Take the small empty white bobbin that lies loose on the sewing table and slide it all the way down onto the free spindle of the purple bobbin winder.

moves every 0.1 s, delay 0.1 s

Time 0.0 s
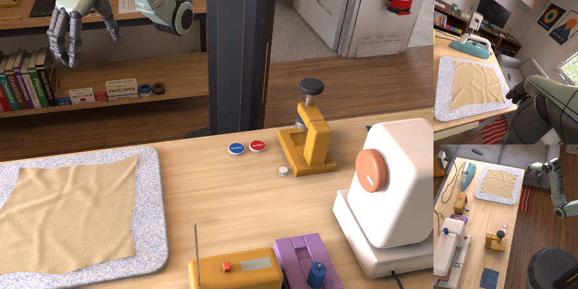C542 R427609450500600500443500418115t519487648i527625649m505626650r484626645e466622520

hold
Rm500498500
Ri497500500m500477498r500488501
Ri495500500m501448482r500451492
Ri493500499m502436455r502430465
Rm502455450r503441438
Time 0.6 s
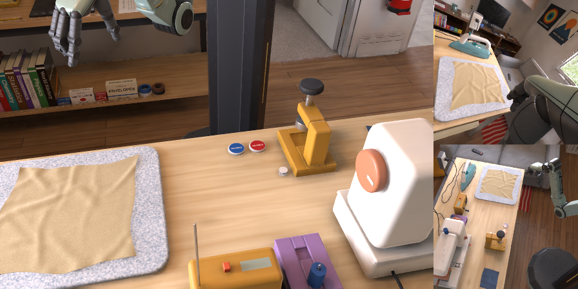C542 R427609450500600500443500418098t519487648i523624649m506584639r483591643e466622520

Rm502481465r503474446
Rm501496487r501495471
Rm500498492r500500491
Ri500501500m500500494
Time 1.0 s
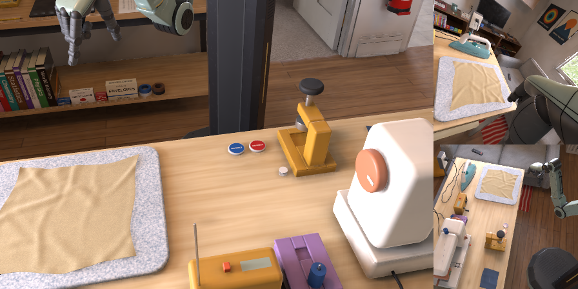C542 R427609450500600500443500418081t520487647i520621650m508553595r486548581e466622520

R504501499500499499500t500503501i500497500m500500496
R510501497499498499500t500507501i500493500
R518502493499496498500t500510501i500491500
R526504490498495496500t500511500i500491500
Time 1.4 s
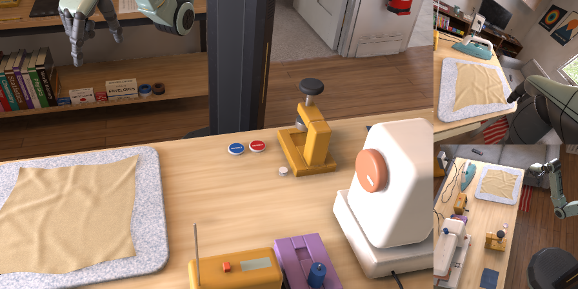C542 R430609449501600499444500417073t520492649i520615650m508553590r487548580e467622520

R535505487498493495500t500510500i500490500
R543506485497491494500t500510500i500490498
R548506484497490494500t500510500i500489492
R549506483497490493500t500510495i501490486
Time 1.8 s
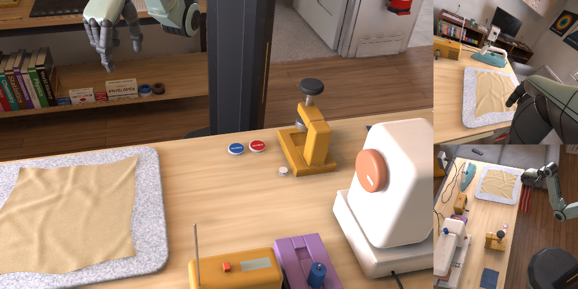C542 R447612443509600497455501411053t520505649i520601649m508553590r487548580e471623520

R549506483497490493500t501511488i502491484
R548507483496490493500t501510484i501497492
R548507483496490493500t501505489i501497494
R549507483497490493500t501505491i500498498
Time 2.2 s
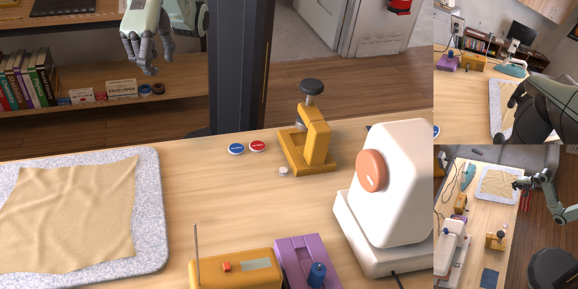C542 R469614435519598494469500405033t521520635i522591633m508553590r487548580e478625521

R549507483497490493500t500502499i500498499m500500499
R548508483496490492500t500506498i501495498m500500497r500501497
R548508482496489492500t500501498i500500499m500499500r500501500
R547509482496490493500i500501500m500500501r500500501
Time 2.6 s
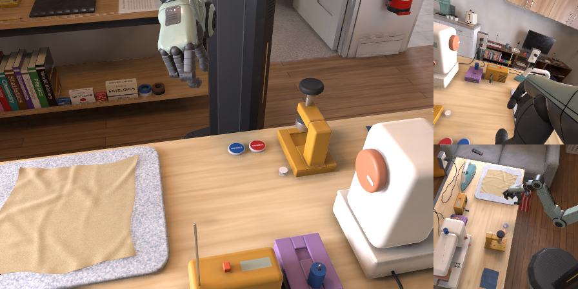C542 R491618427529595494484499401026t521525631i522586630m508553588r486549578e483626521

R547511482496490493500
R547513482496490492500
R543513483496491493500
R538512484497492494500
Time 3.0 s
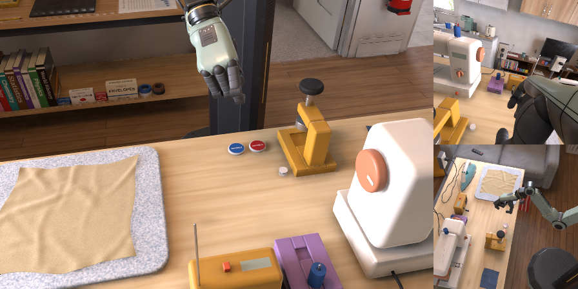C542 R512623419540592495499495400028t522524629i522589630m508553590r487548580e488626521

R530510487497494495500
R521508491498496496500
R511505495498498498500
R504502498499499499500
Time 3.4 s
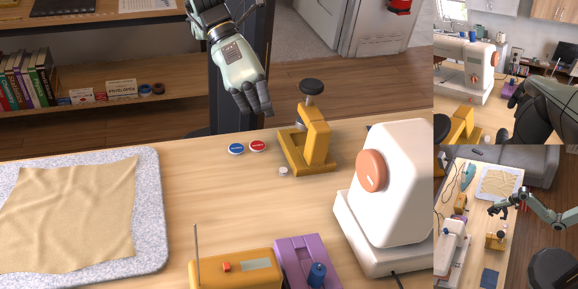C542 R524627415545589497507492401028t522524629i522589630m508553590r487548580e491625520

hold
hold
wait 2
R500501500
R500507500e500507500
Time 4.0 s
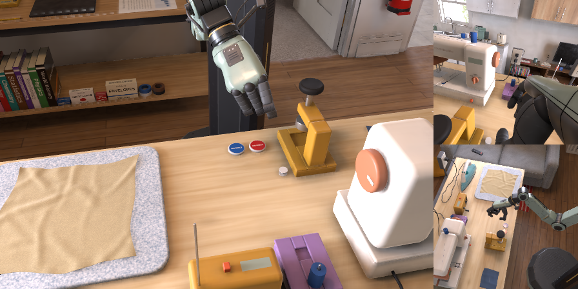C542 R525627414546589496508492401028t522524629i522589630m508553590r487548580e491625520

R500514500e500516500
R500521500e500521501
R500525499e500522503
R500525500e500522503
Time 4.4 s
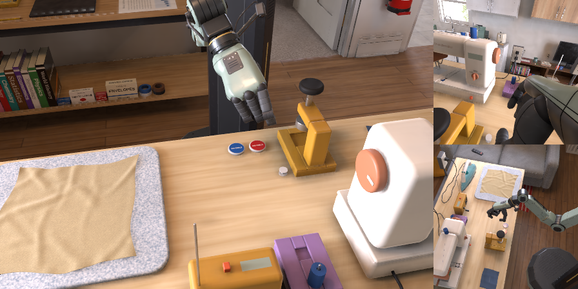C542 R525633414546589496508492401028t522524629i522589630m508553590r487548580e491631520

R500521501e500521501
R500520500e500521501
R500521500e500521501
R500520500e500521500
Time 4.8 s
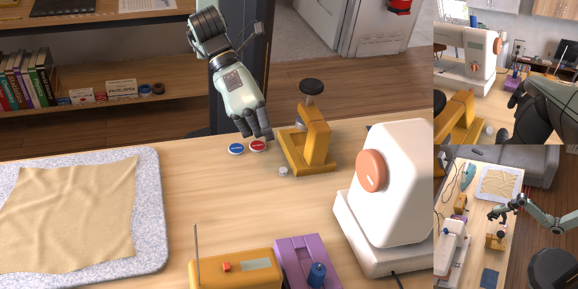C542 R525643414546589496508492401028t522524629i522589630m508553590r487548580e491640520

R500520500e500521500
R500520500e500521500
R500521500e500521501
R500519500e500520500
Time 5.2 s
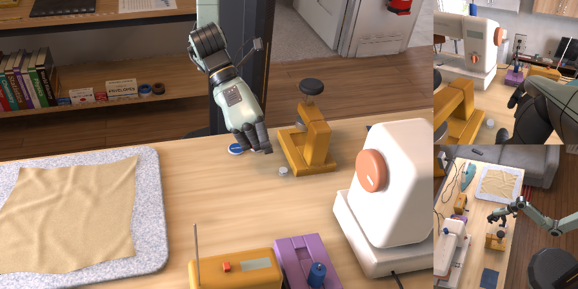C542 R525652414546589496508492401028t522524629i522589630m508553590r487548580e491649520

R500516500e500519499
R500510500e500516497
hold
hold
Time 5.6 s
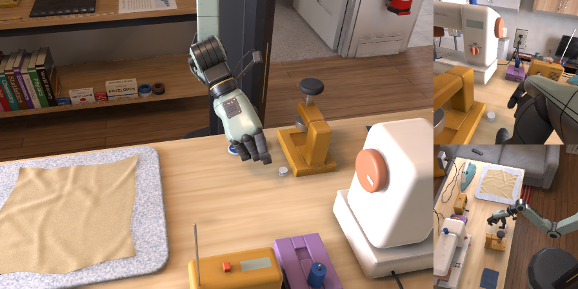C542 R525659414546589496508492401028t522524629i522589630m508553590r487548580e491657520

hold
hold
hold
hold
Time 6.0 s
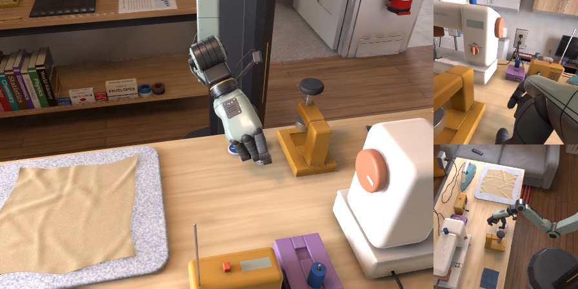C542 R525659414546589496508492401028t522524629i522589630m508553590r487548580e491658520

hold
R499501502500504500500t500502500i500497500
R498503503500508500500t501505500i501495500
R498505504500512500500i501495500
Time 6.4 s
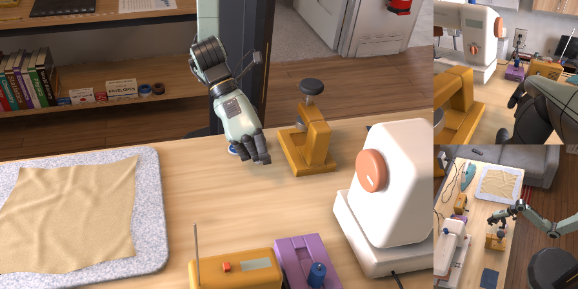C542 R525660414546589495505492400027t522524629i522588630m508553590r487548580e491658520

R498506505500515500500t501504500i501495500
R498507506500517500500t500503500i500496500
R498508506501519500500
R499508505501519500500t500502500
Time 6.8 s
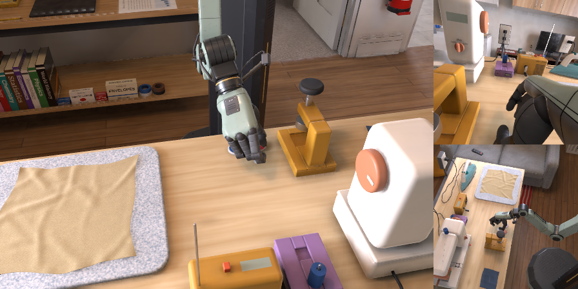C542 R524662416544589486484492402019t523529629i523581630m508553590r487548580e493661528

R499509504501518500500t500499500i500499500
R499509503501518500500t500502499i501495499m500500498r500500498
R499508502501518501500t500501500i500499500m500499500r500499500
R499508502500515501500t500502499i500498499r500500499
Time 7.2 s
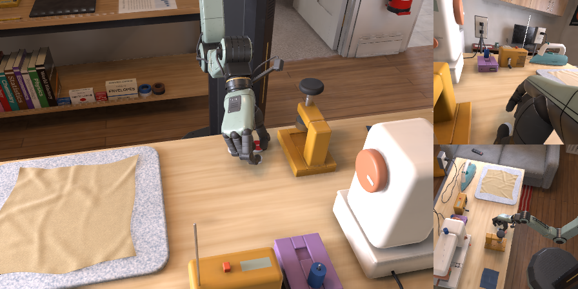C542 R523666417539589475457494410016t522531629i523579630m508553589r487548579e496663533

R500507502500512500500t500501500i500502500m500500501r500500501
R500506501501507500500
R500505500
R500504500
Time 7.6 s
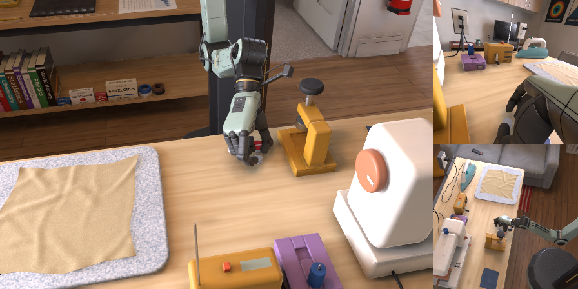C542 R522669418533589469441494420014t523533628i523579630m508552589r487548579e498663535

R500503501
R500502500
R500501500
hold
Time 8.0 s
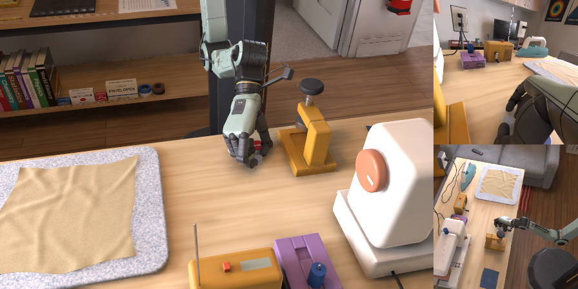C542 R522670418533589469441494419014t523533628i524580630m508552589r487548580e498663535

hold
R499500501t500503500i500497500
R498500501t500505500i500496500
Ri500496500
R499500500i500496500
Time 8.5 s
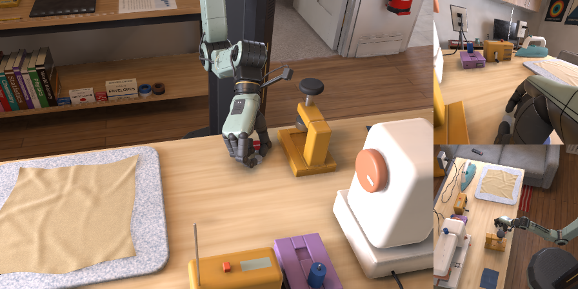C542 R522670418533589469441494419009t523536628i524577630m508552589r487548580e497663536

Ri501496500
Rt500501500i501496500
Rt500502500i501496500
Rt500503500i500496500
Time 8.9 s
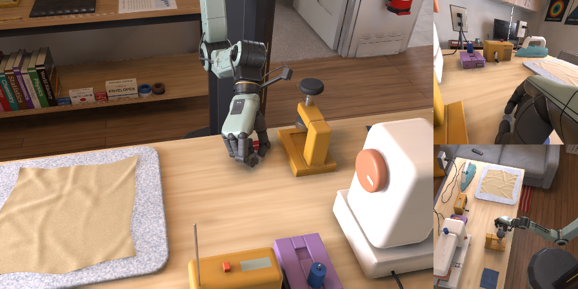C542 R522670418533589469441494419005t523538628i524572630m508552589r487548580e497663536

Rt500499500i500499500
Rt500502498i500497498m500500497r500501497
Rm500500496r500500496
Rt500504498i500496498m500500496
Rm500500496r500500497
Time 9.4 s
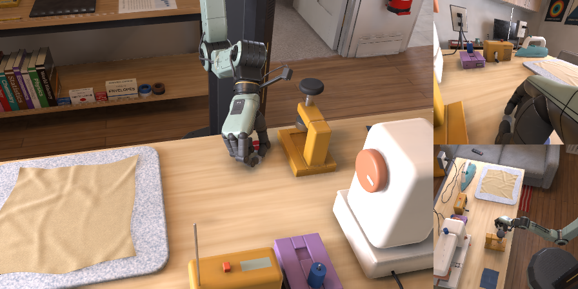C542 R522670418533589469441494419005t522538628i524571630m508552586r487549576e497663536

Rm500500496r500500497
Rm500500496r500500497
Rm500500496r500501497
hold
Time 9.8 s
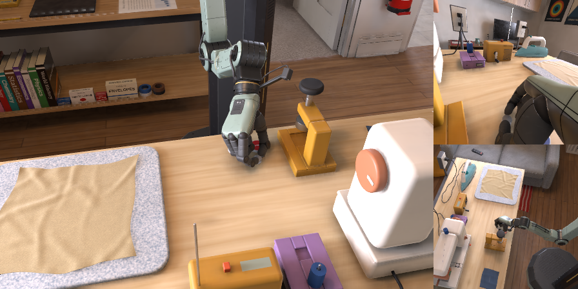C542 R522670418533589469441494419005t522538628i524571630m508553581r487549573e497663536

R499497500m500501497r500501497
R498492499
R497486496
R495481492
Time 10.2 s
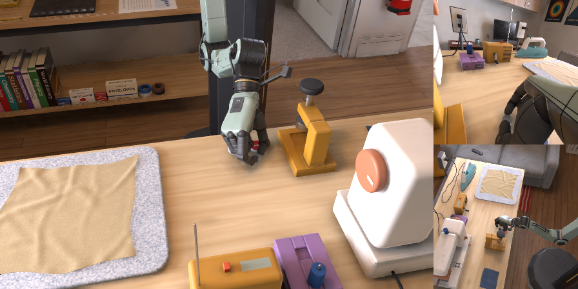C542 R521668418533589469441494419006t522538628i524571630m508553578r486550570e497663535

R494477484
R495475475
R500477465499499501500
R505481457
